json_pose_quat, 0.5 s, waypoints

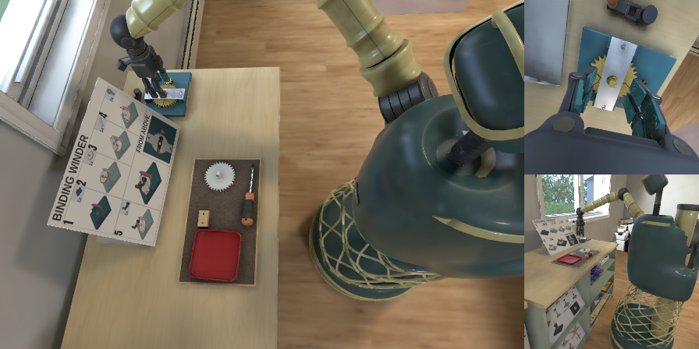R 832 -394 836, 1 0 -100, -3 -100 0, 56. Base. Camera 395 270 1668, 8 -37 -93, -100 -2 -8
{"arm": {"position": [0.832, -0.394, 0.836], "rotation": [0.000, 1.000, -0.014, 0.003], "gripper": 0.056}, "base": [0.000, 0.000, 0.000]}

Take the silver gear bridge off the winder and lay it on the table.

{"arm": {"position": [0.831, -0.394, 0.804]}}
